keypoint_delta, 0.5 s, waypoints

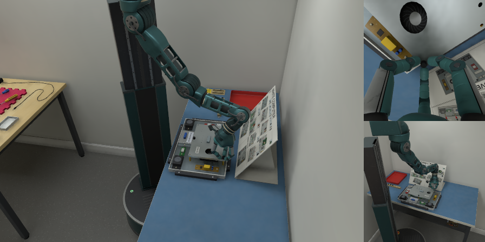R 150 973 965, -1 100 0, 99 1 17, 16, tips 0 -18 152, 14 8 151, -14 8 152. Base. Camera 1043, -3 62 79, 100 5 0

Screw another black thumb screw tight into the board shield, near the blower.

R500500499500500486504500514t500497501i503502501m497501500 B500500500
